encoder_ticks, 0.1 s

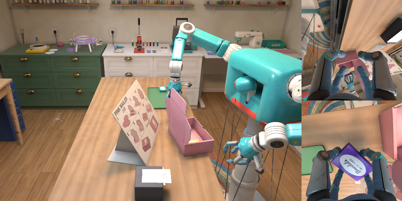R joints 105 62 -115 114 102 -58 38, 415 -251 128, -1 -1 -100, 91 42 -1, 80, tips 0 -43 125, 34 0 125, 0 50 125, -36 0 128. L joints 20 97 -34 124 112 -38 -112, 385 331 149, 32 -56 -77, 73 66 -17, 44, tips 0 29 123, 29 0 123, 0 -29 123, -29 0 123. Torso joints 501. Base. Camera 907 1010 773, -24 -87 -43, -97 26 1
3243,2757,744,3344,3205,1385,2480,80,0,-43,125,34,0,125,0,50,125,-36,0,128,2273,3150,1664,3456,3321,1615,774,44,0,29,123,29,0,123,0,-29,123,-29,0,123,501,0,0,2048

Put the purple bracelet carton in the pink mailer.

3262,2650,768,3325,3224,1392,2654,65,0,-32,124,28,0,124,0,38,125,-36,0,128,2273,3151,1665,3456,3324,1616,772,44,0,29,122,30,0,123,0,-29,123,-30,0,123,501,0,0,2048
